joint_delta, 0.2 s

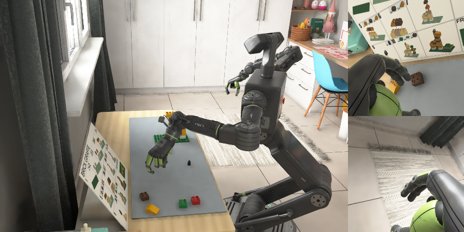R joints 52 119 -78 114 88 -27 17, 300 -556 91, 0 2 -100, 97 -24 0, 50, tips 15 14 124, 24 79 125, 6 79 126, -10 40 66, -21 39 60. L joints 88 101 -90 115 54 -80 78, 349 570 125, 0 0 -100, -48 -88 0, 49, tips 14 -14 124, 24 -79 125, 6 -79 125, -10 -40 66, -21 -39 59. Torso joints 304. Base. Camera -180 1697 911, 34 -85 -40, -92 -38 1

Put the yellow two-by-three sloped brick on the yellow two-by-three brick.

R500500500500500500500499t500500500i500500500m500500500r500500500l500500500 L491495482447486494551500t500500500i500500500m500499500r500500500l500500500
